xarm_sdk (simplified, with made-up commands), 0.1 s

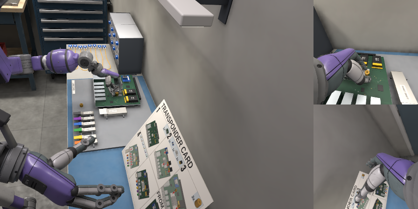R 421 -356 414, 86 43 -27, 35 -89 -30, 96, tips 15 -12 123, 21 106 124, 4 106 125, -13 107 122. L 560 374 53, 20 -49 -85, -93 -38 -1, 12, tips 15 -28 125, 15 -66 125, 6 -44 74, -10 -40 66. Base. Camera 397 -669 815, 28 74 -61, 96 -26 11
right.set_servo_cartesian([421.4, -355.9, 413.6, -131.0, -66.2, -25.0])
right.set_gripper_position(850)
right.move_thumb(15.0, -12.0, 123.1)
right.move_index(21.1, 105.7, 124.2)
right.move_middle(3.9, 106.3, 125.3)
right.move_ring(-12.5, 106.7, 121.6)
left.set_servo_cartesian([559.8, 373.8, 53.0, -179.6, -32.2, -68.1])
left.set_gripper_position(107)
left.move_thumb(14.7, -27.8, 124.6)
left.move_index(15.1, -66.2, 125.2)
left.move_middle(6.5, -43.6, 74.1)
left.move_ring(-9.8, -40.2, 65.8)
base.move(0.0, 0.0, 0.0)

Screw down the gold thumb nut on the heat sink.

right.set_servo_cartesian([421.3, -355.9, 413.7, -131.1, -66.2, -25.0])
left.set_servo_cartesian([559.6, 373.9, 53.0, -179.6, -32.2, -68.2])
left.set_gripper_position(93)
left.move_thumb(14.8, -30.8, 124.6)
left.move_index(15.1, -64.1, 125.2)
left.move_middle(6.4, -43.8, 74.1)
left.move_ring(-9.8, -40.2, 65.4)
